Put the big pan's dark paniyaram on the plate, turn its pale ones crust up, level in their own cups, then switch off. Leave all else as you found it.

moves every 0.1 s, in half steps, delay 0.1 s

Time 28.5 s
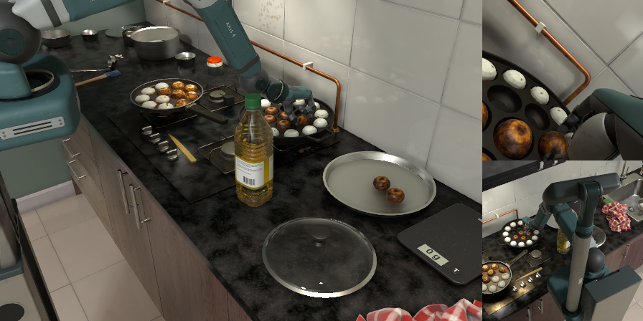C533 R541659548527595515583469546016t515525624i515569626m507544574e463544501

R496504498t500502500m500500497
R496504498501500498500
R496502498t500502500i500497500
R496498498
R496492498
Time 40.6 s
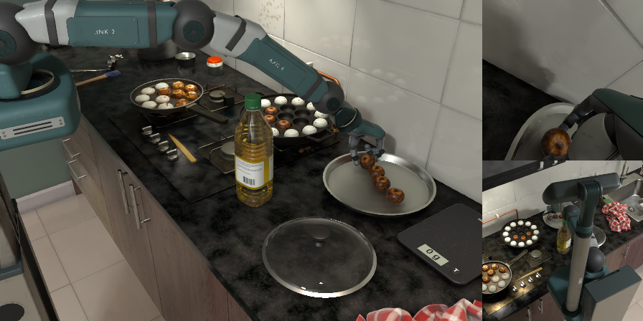C533 R578667504507600502598493520022t515521624i515572626m507543574e474569478

R489448512500498500500
R477420526500494500500
R457420545499492497500
R441438559500488496500t500501500i500499500
R431466572501486494500
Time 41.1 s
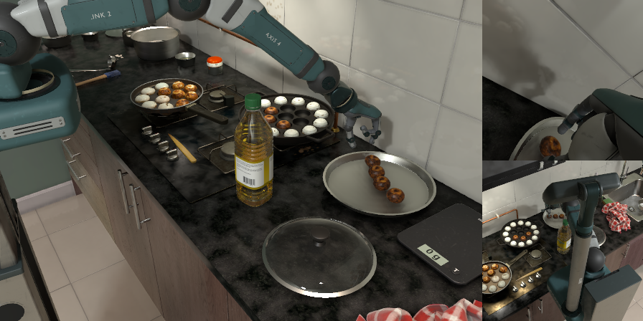C533 R573653509508600502597492524022t515521624i515572626m507543574e472552481

R426486578504486493500
R422498580504486493500
R422498580504484493500
R422500580502484492500
R422500580504482493500t500501500i500499500
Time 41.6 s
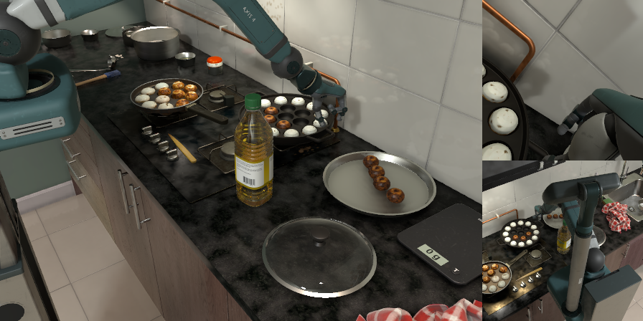C533 R555649528515599506592484536021t515522624i515572626m507543574e466537490

R422500580504482493500
R422498580505482491500t500501500i500498500
R422498580505482491500i500499500
R423500579506482494500
R425502575506484494500
